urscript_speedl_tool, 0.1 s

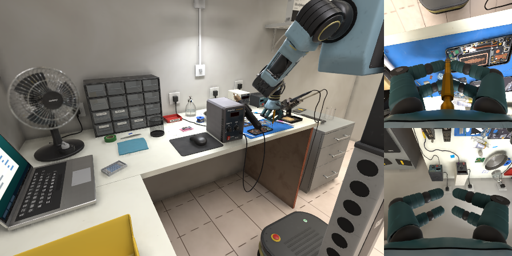R 595 45 1201, -26 82 51, -89 0 -45, 12, tips 19 -14 109, 19 15 109, -19 14 109, -19 -14 109. L 453 417 1071, 0 100 0, -96 0 -28, 4, tips 19 10 109, 19 -11 109, -19 -5 108, -19 6 107. Base. Camera 1214, -1 39 92, 100 2 0

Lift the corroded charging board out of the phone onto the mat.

speedl(in_tool([0.000, 0.000, 0.000, 0.00, 0.00, 0.00]), a=5) # right
rq_move(226) # right
set_thumb([0.000, 0.000, 0.000]) # right
set_index([0.000, 0.000, 0.000]) # right
set_middle([0.000, 0.000, 0.000]) # right
set_ring([0.000, 0.000, 0.000]) # right
speedl(in_tool([-0.004, 0.006, -0.077, 0.00, -0.01, 1.26]), a=5) # left
rq_move(255) # left
set_thumb([0.000, 0.000, 0.000]) # left
set_index([0.000, 0.000, 0.000]) # left
set_middle([0.000, 0.000, 0.000]) # left
set_ring([0.000, 0.000, 0.000]) # left
set_base([0.000, 0.000, 0.00])
